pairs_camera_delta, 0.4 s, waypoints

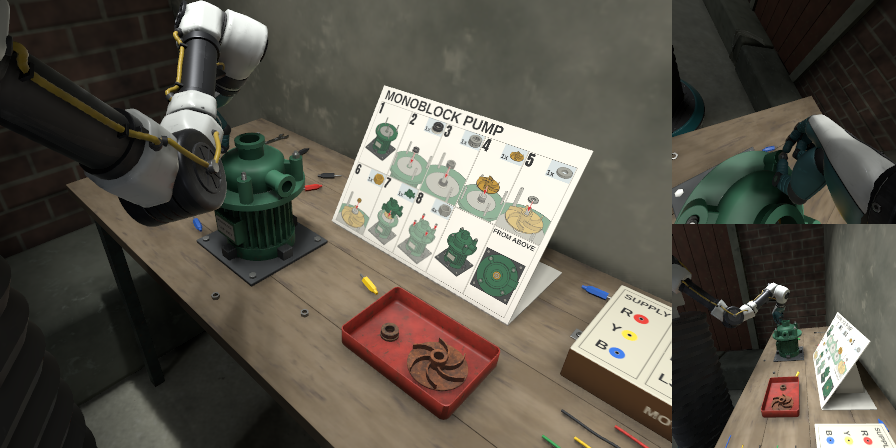R -232 -123 886, 10 82 56, -97 -5 25, 3, tips 18 33 106, 19 58 107, 7 44 73, -10 40 66, -21 39 59. Base. Camera 592, -1 -82 -57

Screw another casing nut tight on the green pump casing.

position x=+2 y=+1 z=-1 rotation rx=+4.6 ry=+37.9 rz=+26.1 grip=-3 thumb thumb_x=+0 thumb_y=+2 thumb_z=-1 index index_x=+0 index_y=-3 index_z=-2 middle middle_x=+0 middle_y=+0 middle_z=-5 ring ring_x=+0 ring_y=+0 ring_z=-4 little little_x=+1 little_y=+1 little_z=-4 | base forward=+0 left=+0 turn_left=+0.0
